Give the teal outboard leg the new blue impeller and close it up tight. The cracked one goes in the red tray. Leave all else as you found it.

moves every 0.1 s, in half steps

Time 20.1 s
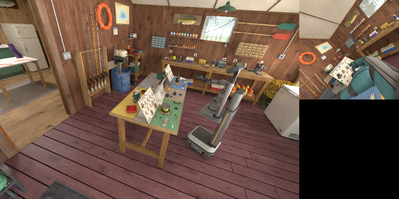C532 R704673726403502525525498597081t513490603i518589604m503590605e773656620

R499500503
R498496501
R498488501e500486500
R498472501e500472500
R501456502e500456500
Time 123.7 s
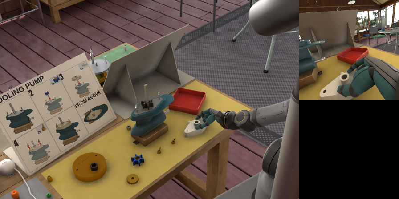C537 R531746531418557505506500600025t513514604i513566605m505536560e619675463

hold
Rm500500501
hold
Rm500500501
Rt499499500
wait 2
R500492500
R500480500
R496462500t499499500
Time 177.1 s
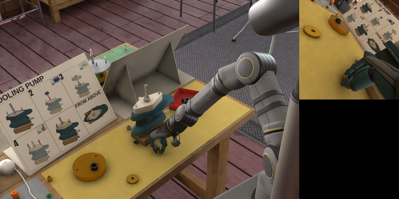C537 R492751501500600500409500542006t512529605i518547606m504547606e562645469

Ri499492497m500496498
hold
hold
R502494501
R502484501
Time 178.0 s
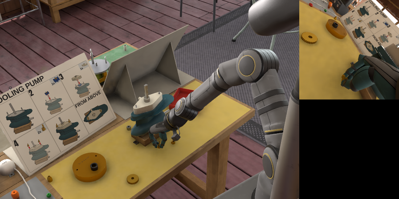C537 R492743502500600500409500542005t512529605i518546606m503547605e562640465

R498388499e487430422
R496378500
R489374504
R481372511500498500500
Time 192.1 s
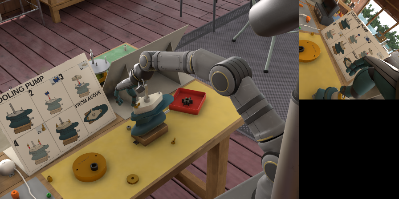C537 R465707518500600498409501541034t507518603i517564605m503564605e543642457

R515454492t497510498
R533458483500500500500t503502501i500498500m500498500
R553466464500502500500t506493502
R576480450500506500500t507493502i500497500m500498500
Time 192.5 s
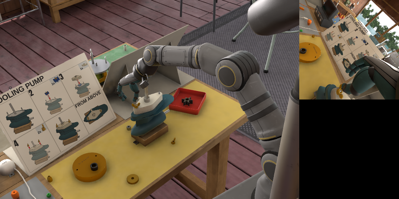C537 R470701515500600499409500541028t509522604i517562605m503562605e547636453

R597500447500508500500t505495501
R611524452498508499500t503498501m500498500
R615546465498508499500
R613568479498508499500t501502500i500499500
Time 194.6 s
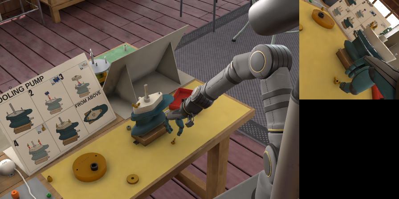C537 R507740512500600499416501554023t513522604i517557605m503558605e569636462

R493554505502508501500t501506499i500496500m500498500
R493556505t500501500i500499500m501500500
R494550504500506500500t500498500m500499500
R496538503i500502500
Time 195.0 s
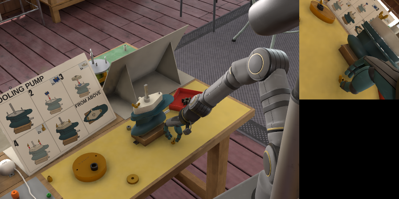C537 R506748513500600499418500557020t513524604i517556605m504557605e570642468

R497526501
R499516502
hold
hold
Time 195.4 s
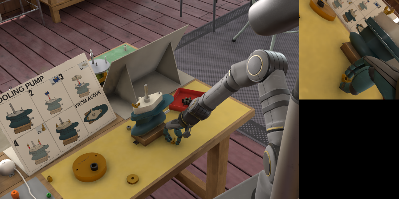C537 R506751513500600499418500558022t513522604i517557605m503557605e570645470

hold
Rt500503500i500498500m500498500
Rt500505500i500496500m500496500
Rm500495500
Rt500504500i500496500m500495500
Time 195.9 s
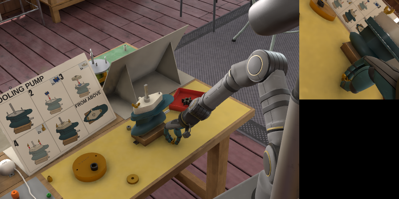C537 R506751513500600499418500558015t513526604i517553605m503553605e570645470

Rt500504500i500496500m500495500
Ri500496500m500495500
Rt500504500i500495500m500495500
Rt500501500i500499500m500495500
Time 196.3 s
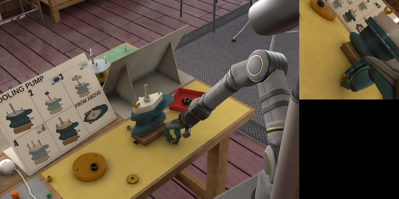C537 R505751513500600499418500558008t513528605i517550606m503547605e570645470

Ri500499500m500499500
Rt500505498i500497499m500499499
Rt501509497i500495498
Rt500507498
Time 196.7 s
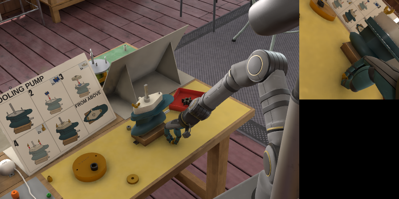C537 R506751513500600499418500558006t513529604i518549605m503547605e570645470

Rt500507498m500497499
Rt500505499
Ri500497499
Rm501498499
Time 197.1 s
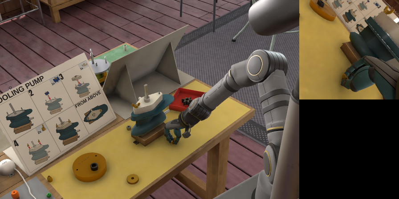C537 R506751513500600499418500558006t513529604i518549605m503547605e570645470

hold
hold
R500492500
R500482500
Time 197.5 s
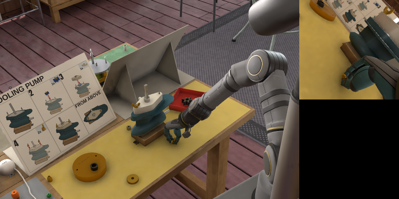C537 R506751513500600499418500558006t513529604i518549605m504547605e570645470

R500464500
R502448501
R501426503500498500500
R499408502500496500500
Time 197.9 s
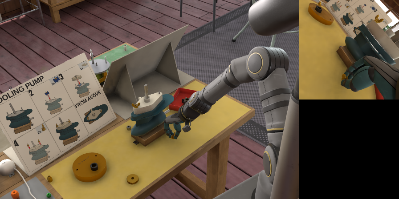C537 R506743513500600499418500557006t513529604i518549605m504547605e569640466

R497392505500494500500
R496382509500492500500
R493376519500488500500e474450431
R489374528498486499500t501507498m500497499e478464445
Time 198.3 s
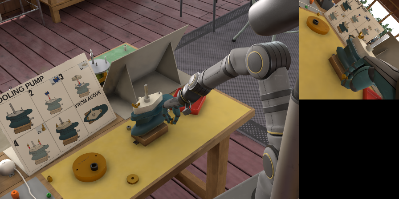C537 R505725515500600500415500553006t513529604i518549605m504547605e565631455

R482380540498486499500e479480465
R476390553498486499500
R471410568500486500500
R465430581500486500500
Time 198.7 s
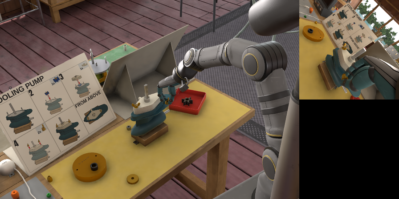C537 R501708523500600499411500547006t513529604i518549605m504547605e562629452

R463456584500486500500
R467478582500488500500t501508498i499496499m500497498
R473492565
R481500548m500496498
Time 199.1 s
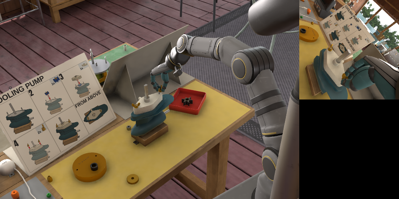C537 R496704535500600498409501541006t514530604i517549605m503547605e558637460

R488502530501498503500i500495498
hold
hold
hold
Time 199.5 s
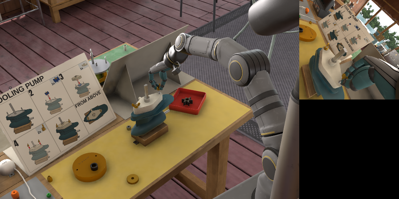C537 R494705538500600499408500540006t514530605i518549605m503547605e556641463

hold
R502500501501500498500
R502502501498500495500
R502504501498500490500
R500510500
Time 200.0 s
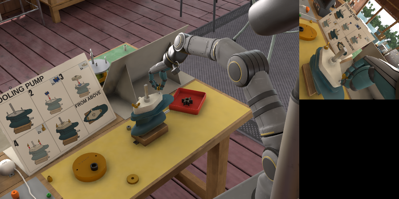C537 R495705538502600498408503540006t514530605i518549605m503547605e556641463

R500514500498500495500t499508497i500496499
R502514501
R502514501
R500514500
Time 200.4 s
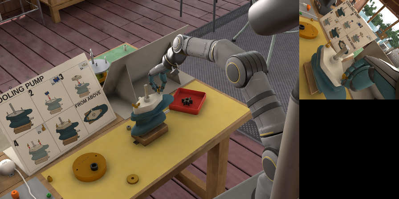C537 R495708538504600498409504540006t513530604i518549605m503547605e555642464

R500514500
R500510500
hold
R502502501
Rt500507498i499497499m500497499
hold
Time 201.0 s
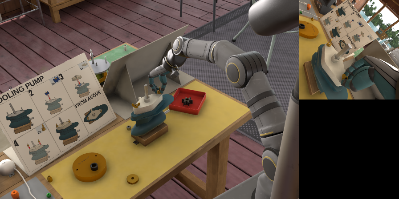C537 R495709538504600498409504540006t513529604i518549605m503547605e555643464

hold
Rt500504499i500498499m500498499
R499498502t500501500i501500500m501500500
R488494501503500504500t500499500i501501500m500501500
R476490499504500506500t500498500i500502500m500502500
R470490494505500509500t500498500i500503500m500503500
R467492490t500500499i500503500m500504500
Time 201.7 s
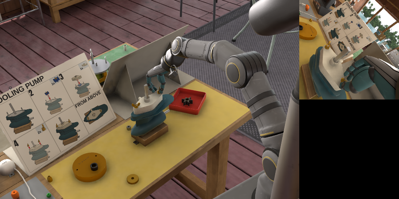C537 R492708537501600499409501540016t512521605i518551605m503549605e554643464

R463496493t500496499i500508500m500510500
R459498502t500492498i500513500m500514500
R462498519t500491498
R472500535t500493499
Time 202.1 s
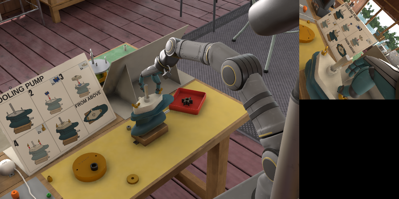C537 R486708538500600500408500540039t513512604i518563605m503562605e552645464

R491500545t500496499
R513500546t500499500
R532500534t499501500
R546500520t497503500
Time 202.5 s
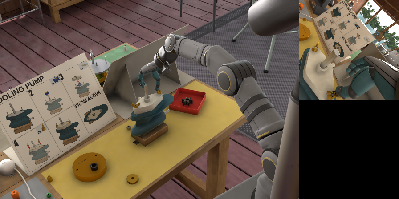C537 R487708544500600500409500540041t516511604i518564605m503564605e550652468

R550500498t495503500
R543500476t496501500
R525498459t497501501
R504500451
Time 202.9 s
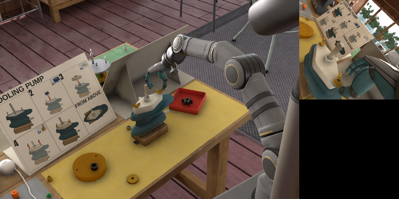C537 R493708541500600500409500540038t510514604i518564605m503564605e555646466

R479500456
R464500469t501500501
R455500491t503500500
R455500514
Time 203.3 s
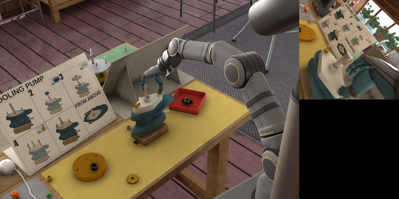C537 R488708537500600500408500540040t510512605i518564605m503564605e554643464

R468500533t504502500
R484500546t503503500
R508500546
R530500539t500503500
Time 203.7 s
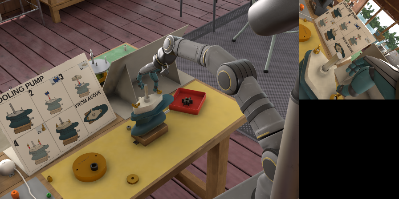C537 R485708543500600500408500540038t515514605i518564605m503564605e550651468

R546500520t498502500
R551500501
R542500478t497500500
R528500460t498498500
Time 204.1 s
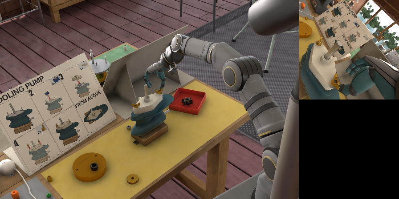C537 R492708543500600500409500540035t512517605i518564605m503564605e554648468

R503498453t499498500
R484500454t500497500
R464500469
R453500486t501498500
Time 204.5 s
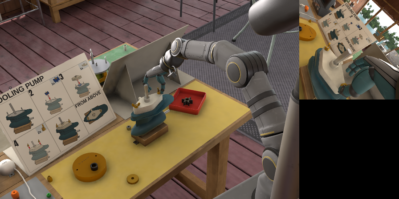C537 R490708537500600500408500540038t511513604i518564605m503564605e555642464

R454498511
R464500532t502500500
R485500544t502502500
R506500547
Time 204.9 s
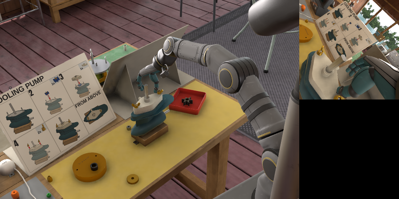C537 R485708541500600500408500540040t514512605i518564605m503564605e550648466

R528500538t500503499
R545500527t499503499
R549500504t498502500
R545500482t497500500
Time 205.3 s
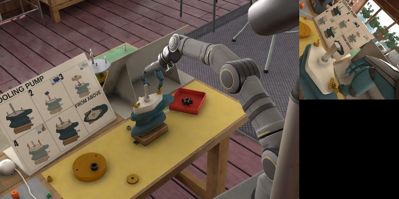C537 R491708544500600500409500541035t514517604i518564605m503564605e552651469

R527500462t497498500
R509500451t499497500
R484500454
R468500466t501497501
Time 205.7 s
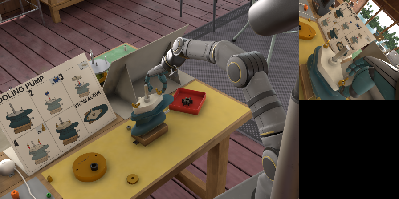C537 R492709538500600500409500540037t511515604i518564605m503564605e556643465

R455500487
R454498507t502499501
R464500527
R480500541t502503500
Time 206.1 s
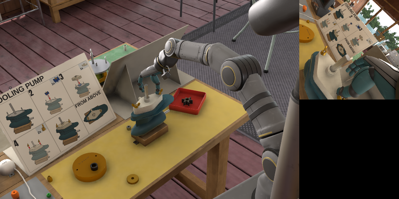C537 R485708539500600500408500540042t513510605i518564605m503564605e552646465

R503500548t501504500
R524500543t500505499
R542500527
R550500507
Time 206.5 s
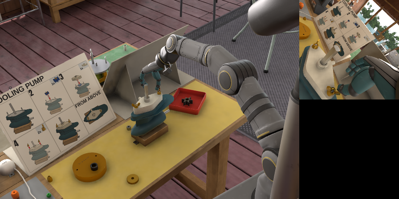C537 R488709544500600500409500540035t515516604i518564605m503564605e551652469

R544500484t497500500
R530500466t497498500
R511500459
R496498462t500497500
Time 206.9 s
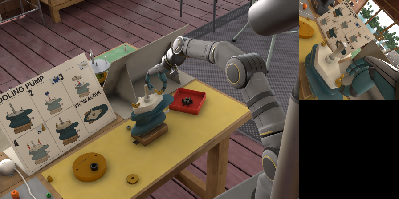C537 R493709540500600500409500540036t511516604i518564605m503564605e555645466

R486498473t501497501
R486498484
Rt502498501
hold
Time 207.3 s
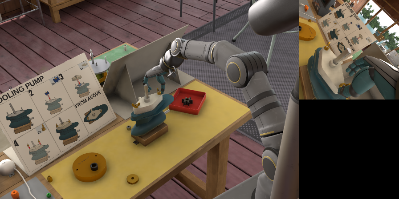C537 R491709538500600500408500540039t511513605i518564605m503564605e555643464

Rt503500500
Rt503501500
hold
Rt503502500
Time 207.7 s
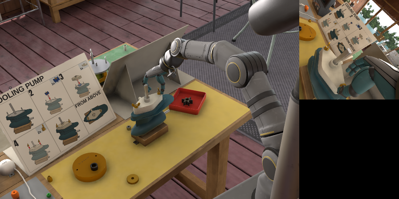C537 R491709537500600500408500540040t512512605i518564605m503564605e555643464

hold
hold
Rt501503499
hold
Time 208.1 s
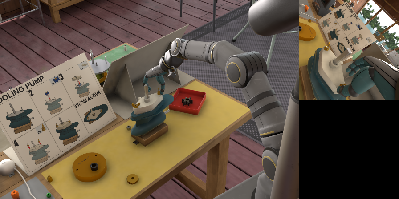C537 R491709537500600500408500540038t513513605i518564605m503564605e555643464

hold
hold
hold
R498498499
hold
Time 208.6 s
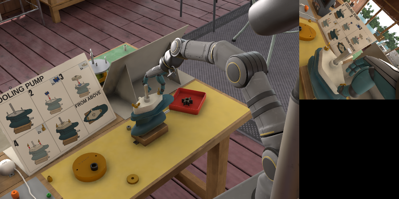C537 R491709537500600500408500540038t513514604i518564605m503564605e555643464

R495498497t500502500
R494498499
R492498498
R491498500
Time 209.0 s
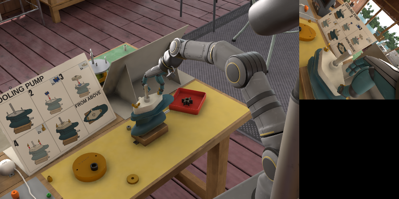C537 R490709537500600500409500540038t513513604i518564605m503564605e554643464

R489500499
R488500501
R487500503t501503500
R488498505t501504500
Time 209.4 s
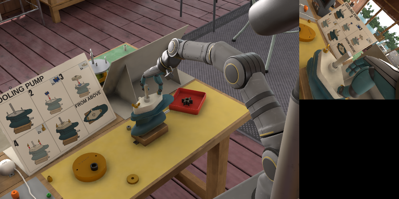C537 R488709537500600500408500540039t512512604i518564605m503564605e553644465

R488498507
R488498510
R489500513t501507500
R492500516
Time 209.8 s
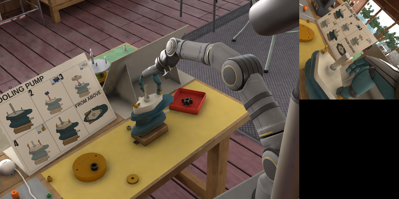C537 R487708538500600500408500540042t513509605i518564605m503564605e552646465

R493500519t500510500
R495500520t499512499
R497500521t497514499
R498500521t495516498
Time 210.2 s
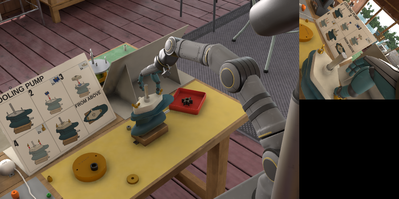C537 R486708540500600499409500540045t518507605i518564605m503564605e551649467

R502500523t493517498
R504500524t491519498
R506500525t489520497
R507500526t487522497
